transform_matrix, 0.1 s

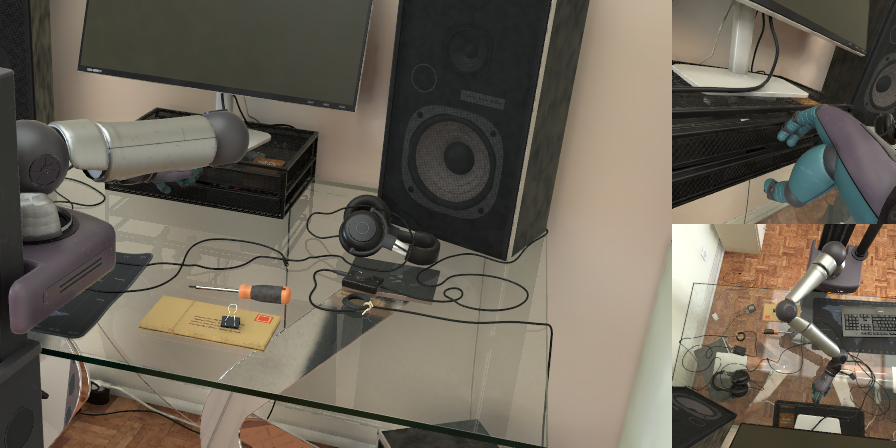R 711 87 68, 65 7 -76, 63 -61 48, 51, tips 15 13 124, 23 79 125, 6 80 125, -10 40 66, -22 39 59. Camera -993 -785 796, 88 26 -39, 32 -94 9
matrix: 0.432 0.629 0.647 0.711 0.789 -0.611 0.067 0.087 0.438 0.481 -0.760 0.068; gripper: 0.051; thumb: 0.015 0.013 0.124; index: 0.023 0.079 0.125; middle: 0.006 0.080 0.125; ring: -0.010 0.040 0.066; little: -0.022 0.039 0.059

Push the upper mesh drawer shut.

matrix: 0.431 0.633 0.643 0.710 0.791 -0.608 0.069 0.087 0.434 0.478 -0.763 0.066; gripper: 0.053; index: 0.025 0.083 0.125; ring: -0.010 0.040 0.065; little: -0.021 0.039 0.059
